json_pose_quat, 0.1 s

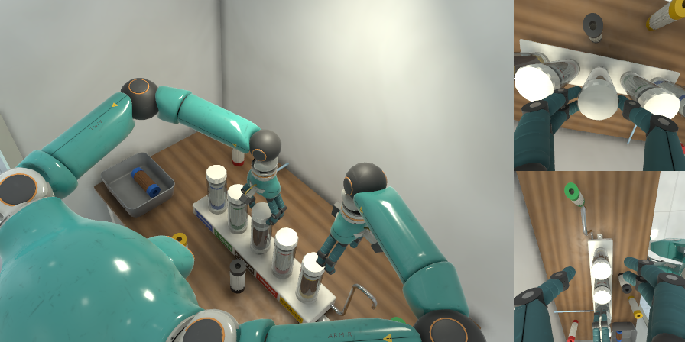R 399 -274 311, 1 1 -100, -98 20 0, 69, tips 0 -44 145, 12 43 146, -12 43 146. L 450 -31 214, 1 -1 -100, 6 100 -1, 47, tips 0 32 145, 12 -32 146, -12 -32 146. Base. Camera -143 -412 1128, 56 38 -73, 60 -80 4
{"right": {"position": [0.399, -0.274, 0.311], "rotation": [0.004, -0.633, 0.774, 0.000], "gripper": 0.069, "thumb": [0.000, -0.044, 0.145], "index": [0.012, 0.043, 0.146], "middle": [-0.012, 0.043, 0.146]}, "left": {"position": [0.450, -0.031, 0.214], "rotation": [0.004, 0.031, 0.999, -0.007], "gripper": 0.047, "thumb": [0.000, 0.032, 0.145], "index": [0.012, -0.032, 0.146], "middle": [-0.012, -0.032, 0.146]}, "base": [0.000, 0.000, 0.000]}

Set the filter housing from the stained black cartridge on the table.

{"right": {"gripper": 0.070}, "left": {"position": [0.450, -0.031, 0.221], "rotation": [0.004, 0.032, 0.999, -0.007], "gripper": 0.032, "thumb": [0.000, -0.006, 0.129], "index": [0.012, 0.000, 0.135], "middle": [-0.012, 0.001, 0.135]}}
